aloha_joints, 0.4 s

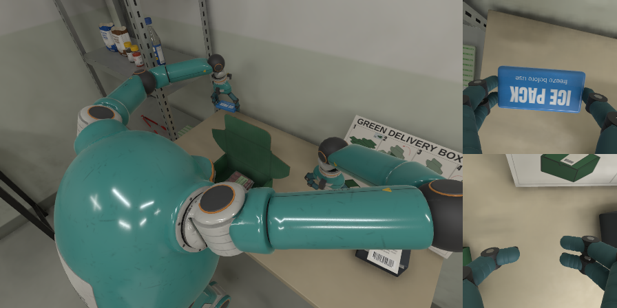R joints 103 87 -105 125 -100 58 -26, 427 -301 904, 21 0 -98, -2 -100 0, 46, tips 0 -32 129, 12 31 131, -12 31 131. L joints 80 56 -59 73 -105 83 -48, 623 297 918, 20 4 -98, 15 -99 -1, 104, tips 0 62 146, 12 -59 147, -12 -60 146. Torso joints 469. Base. Camera -107 -417 1573, 51 50 -70, 65 -76 -7
[1.389, 0.982, -1.027, 1.277, -1.831, 1.450, -0.846, 0.83, 0.000, 0.062, 0.146, 0.012, -0.059, 0.147, -0.012, -0.060, 0.146, 1.801, 1.514, -1.841, 2.180, -1.754, 1.009, -0.455, 0.36, 0.000, -0.032, 0.129, 0.012, 0.031, 0.131, -0.012, 0.031, 0.131, 0.469, 0.000, 0.000, 0.000]

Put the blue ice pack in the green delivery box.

[1.393, 0.969, -1.030, 1.253, -1.832, 1.449, -0.857, 0.71, 0.000, 0.038, 0.147, 0.012, -0.039, 0.148, -0.012, -0.040, 0.148, 1.798, 1.506, -1.842, 2.165, -1.747, 1.006, -0.464, 0.37, 0.000, -0.032, 0.129, 0.012, 0.031, 0.131, -0.012, 0.031, 0.131, 0.469, -0.075, 0.001, 0.003]
